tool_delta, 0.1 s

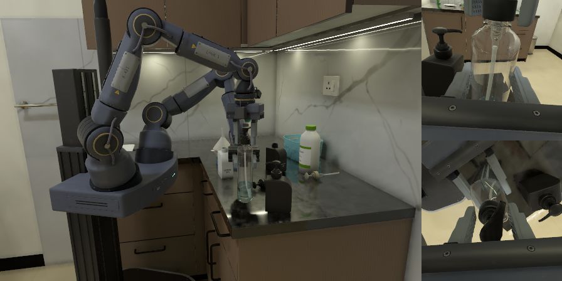R 107 208 888, 1 100 0, 87 -1 -49, 44. L 106 287 887, -6 9 -99, -100 0 6, 51. Base. Camera 411, -1 22 97, 100 3 0

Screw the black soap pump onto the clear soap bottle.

R501500500500500445501 L500500500500500500495 B500500500
